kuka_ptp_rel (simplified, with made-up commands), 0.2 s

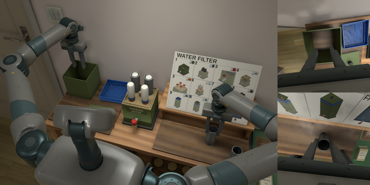R joints 97 55 -104 111 -89 81 -127, 562 -319 103, -1 0 -100, 3 -100 0, 45. L joints 99 51 -94 70 -86 94 -157, 696 467 198, 0 0 -100, 6 -100 0, 46. Torso joints 748. Base. Camera -257 -295 1175, 64 27 -72, 35 -94 -4

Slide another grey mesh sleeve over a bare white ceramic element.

R: PTP_REL {A1 0.55, A2 -0.27, A3 0.30, A4 0.09, A5 0.56, A6 0.56, A7 0.29}
R: GRIP(42.2)
